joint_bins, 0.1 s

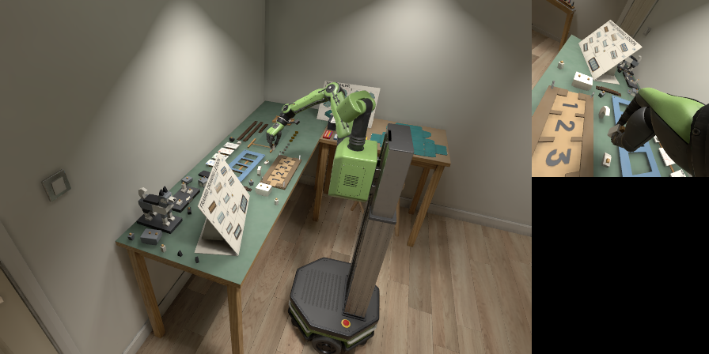R joints -34 123 90 43 85, 501 -364 145, 7 10 -99, 56 82 12, 5, tips 16 32 124, 16 58 126, 7 45 63, -10 43 56. Torso joints 589. Base. Camera 88 1251 1072, 22 -79 -57, -96 -28 2

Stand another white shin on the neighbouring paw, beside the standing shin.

128 128 128 128 128 0 128 128 128 128 128 128 128 128 128 128 128 128 128 144 128 138
